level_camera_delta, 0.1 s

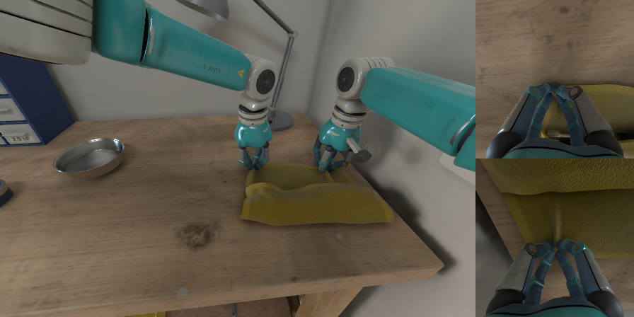R 221 302 392, -1 99 12, -74 -9 67, 7, tips 0 -10 125, 12 0 124, 0 10 125, -8 0 125. L 38 303 401, 5 99 9, 67 -10 74, 4, tips 0 7 125, 9 0 125, 0 -10 123, -10 0 124. Base. Camera 319, 0 58 81, 100 0 0

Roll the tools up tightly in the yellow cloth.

R500504499500500500493t500501498i499500499m500490501r508500500 L501503499500500500496t500469476i460500462m500537468r538500466 B500500500
